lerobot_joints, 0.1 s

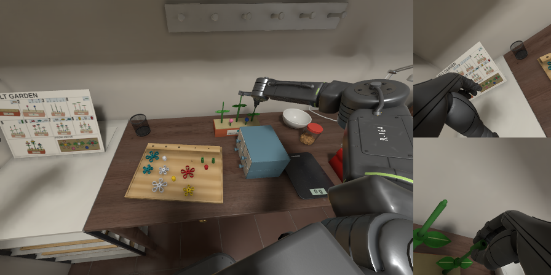R joints 103 57 -121 77 47 -57 88, 639 -491 172, 17 -16 -97, 68 -69 24, 6, tips 14 30 104, 21 49 105, 5 48 105, -8 36 49, -19 35 44. L joints 155 77 -133 119 88 -74 40, 459 336 353, 0 0 -100, -100 0 0, 81, tips 13 10 103, 18 -89 104, 3 -90 105, -11 -90 102, -24 -88 86. Torso joints 671. Base. Head -21 46. Camera 129 -29 593, 65 -25 -72, -35 -93 0
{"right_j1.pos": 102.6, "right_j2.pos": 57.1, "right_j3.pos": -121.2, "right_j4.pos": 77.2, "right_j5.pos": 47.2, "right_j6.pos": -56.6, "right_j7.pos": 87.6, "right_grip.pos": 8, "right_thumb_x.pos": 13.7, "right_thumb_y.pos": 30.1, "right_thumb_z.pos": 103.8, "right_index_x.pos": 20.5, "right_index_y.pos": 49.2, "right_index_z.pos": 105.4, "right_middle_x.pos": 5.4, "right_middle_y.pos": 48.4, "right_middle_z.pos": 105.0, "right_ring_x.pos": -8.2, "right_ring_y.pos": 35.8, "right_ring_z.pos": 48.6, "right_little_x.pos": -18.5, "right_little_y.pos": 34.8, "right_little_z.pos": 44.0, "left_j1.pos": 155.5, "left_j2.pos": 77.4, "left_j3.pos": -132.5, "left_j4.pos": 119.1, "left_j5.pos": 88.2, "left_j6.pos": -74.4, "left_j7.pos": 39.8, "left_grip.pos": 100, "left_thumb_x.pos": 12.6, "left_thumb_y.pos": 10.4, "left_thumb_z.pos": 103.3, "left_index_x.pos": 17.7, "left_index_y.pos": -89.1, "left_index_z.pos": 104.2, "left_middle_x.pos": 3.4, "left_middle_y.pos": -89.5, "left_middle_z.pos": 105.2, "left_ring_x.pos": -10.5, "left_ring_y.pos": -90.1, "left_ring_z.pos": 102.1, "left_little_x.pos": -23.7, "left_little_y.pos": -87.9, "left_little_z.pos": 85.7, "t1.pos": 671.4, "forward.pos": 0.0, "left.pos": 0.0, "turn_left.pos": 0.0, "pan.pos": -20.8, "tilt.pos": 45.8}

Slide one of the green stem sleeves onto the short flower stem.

{"right_j1.pos": 102.6, "right_j2.pos": 57.0, "right_j3.pos": -121.2, "right_j4.pos": 77.1, "right_j5.pos": 47.3, "right_j6.pos": -56.6, "right_j7.pos": 87.5, "right_grip.pos": 0, "right_thumb_x.pos": 13.7, "right_thumb_y.pos": 36.1, "right_thumb_z.pos": 101.8, "right_index_x.pos": 18.7, "right_index_y.pos": 44.7, "right_index_z.pos": 103.6, "right_middle_x.pos": 5.5, "right_middle_y.pos": 45.4, "right_middle_z.pos": 103.7, "right_ring_x.pos": -8.3, "right_ring_y.pos": 36.0, "right_ring_z.pos": 48.8, "right_little_x.pos": -18.3, "right_little_y.pos": 34.9, "right_little_z.pos": 43.9, "left_j1.pos": 155.5, "left_j2.pos": 77.4, "left_j3.pos": -132.5, "left_j4.pos": 119.1, "left_j5.pos": 88.2, "left_j6.pos": -74.4, "left_j7.pos": 39.8, "left_grip.pos": 100, "left_thumb_x.pos": 12.6, "left_thumb_y.pos": 10.4, "left_thumb_z.pos": 103.3, "left_index_x.pos": 17.7, "left_index_y.pos": -89.1, "left_index_z.pos": 104.2, "left_middle_x.pos": 3.4, "left_middle_y.pos": -89.5, "left_middle_z.pos": 105.2, "left_ring_x.pos": -10.5, "left_ring_y.pos": -90.1, "left_ring_z.pos": 102.1, "left_little_x.pos": -23.7, "left_little_y.pos": -87.9, "left_little_z.pos": 85.7, "t1.pos": 671.4, "forward.pos": 0.2, "left.pos": 0.0, "turn_left.pos": 0.0, "pan.pos": -20.8, "tilt.pos": 45.8}
